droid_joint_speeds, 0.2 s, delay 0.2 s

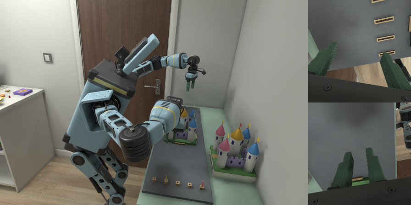R joints 126 65 -90 129 101 -91 -16, 382 -264 1016, 1 6 -100, -99 16 0, 22. L joints 138 39 -100 75 -74 99 0, 577 286 1115, 0 0 -100, -58 -82 0, 74. Torso joints 426. Base. Camera 258 -1063 1570, 4 92 -40, 100 -2 5

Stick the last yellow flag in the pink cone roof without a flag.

[-0.19, 0.63, 0.00, -0.07, -0.14, 0.06, -0.72, 0.80, 0.00, 0.00, 0.00, 0.00, 0.00, 0.00, 0.00, 0.33, 0.000, 0.000, 0.000, 0.00]
